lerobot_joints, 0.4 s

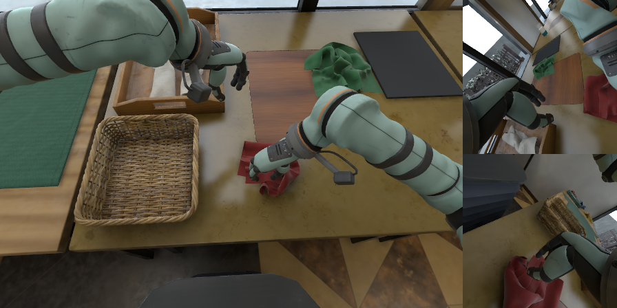R joints 46 47 -32 127 105 -96 6, 390 -91 42, 0 -3 -100, -3 100 -3, 13, tips 12 22 104, 13 57 105, 5 37 62. L joints 92 48 -61 113 87 -76 60, 513 -20 172, 6 -7 -100, -65 76 -9, 27, tips 13 -20 104, 18 -59 105, 4 -59 105. Torso joints 144. Base. Head -3 46. Camera 206 -5 484, 48 -4 -88, -5 -100 1
{"right_j1.pos": 45.6, "right_j2.pos": 47.0, "right_j3.pos": -32.5, "right_j4.pos": 127.1, "right_j5.pos": 105.4, "right_j6.pos": -96.2, "right_j7.pos": 5.6, "right_grip.pos": 16, "right_thumb_x.pos": 12.2, "right_thumb_y.pos": 21.5, "right_thumb_z.pos": 104.3, "right_index_x.pos": 12.6, "right_index_y.pos": 57.2, "right_index_z.pos": 105.5, "right_middle_x.pos": 5.3, "right_middle_y.pos": 36.7, "right_middle_z.pos": 62.5, "left_j1.pos": 92.0, "left_j2.pos": 47.6, "left_j3.pos": -60.6, "left_j4.pos": 112.9, "left_j5.pos": 86.6, "left_j6.pos": -75.9, "left_j7.pos": 60.0, "left_grip.pos": 33, "left_thumb_x.pos": 13.1, "left_thumb_y.pos": -19.6, "left_thumb_z.pos": 104.1, "left_index_x.pos": 18.0, "left_index_y.pos": -59.0, "left_index_z.pos": 105.4, "left_middle_x.pos": 3.5, "left_middle_y.pos": -58.6, "left_middle_z.pos": 105.0, "t1.pos": 144.0, "forward.pos": 0.0, "left.pos": 0.0, "turn_left.pos": 0.0, "pan.pos": -3.0, "tilt.pos": 45.9}

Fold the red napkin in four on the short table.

{"right_j1.pos": 45.1, "right_j2.pos": 45.3, "right_j3.pos": -33.7, "right_j4.pos": 127.3, "right_j5.pos": 98.1, "right_j6.pos": -94.4, "right_j7.pos": 12.6, "right_grip.pos": 24, "right_thumb_x.pos": 13.2, "right_thumb_y.pos": 17.5, "right_thumb_z.pos": 104.3, "right_index_x.pos": 12.6, "right_index_y.pos": 62.2, "right_index_z.pos": 105.5, "right_middle_x.pos": 5.2, "right_middle_y.pos": 36.7, "right_middle_z.pos": 62.6, "left_j1.pos": 92.0, "left_j2.pos": 47.5, "left_j3.pos": -60.6, "left_j4.pos": 112.9, "left_j5.pos": 86.6, "left_j6.pos": -75.9, "left_j7.pos": 60.0, "left_grip.pos": 33, "left_thumb_x.pos": 13.0, "left_thumb_y.pos": -19.7, "left_thumb_z.pos": 104.5, "left_index_x.pos": 17.6, "left_index_y.pos": -59.7, "left_index_z.pos": 104.9, "left_middle_x.pos": 3.5, "left_middle_y.pos": -58.4, "left_middle_z.pos": 105.2, "t1.pos": 144.0, "forward.pos": 0.0, "left.pos": -0.2, "turn_left.pos": 0.0, "pan.pos": -2.9, "tilt.pos": 45.9}
